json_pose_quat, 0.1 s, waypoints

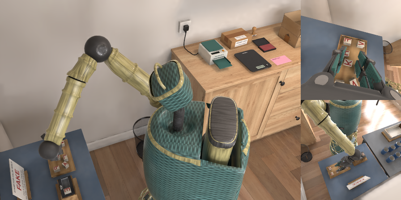R 645 54 71, 29 -53 -80, -87 -49 1, 37. Camera 3 883 1324, 14 -71 -69, -98 -19 1
{"arm": {"position": [0.645, 0.054, 0.071], "rotation": [0.163, 0.819, -0.478, 0.273], "gripper": 0.037}}

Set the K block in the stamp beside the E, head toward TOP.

{"arm": {"position": [0.646, 0.054, 0.067], "rotation": [0.162, 0.820, -0.476, 0.274], "gripper": 0.033}}
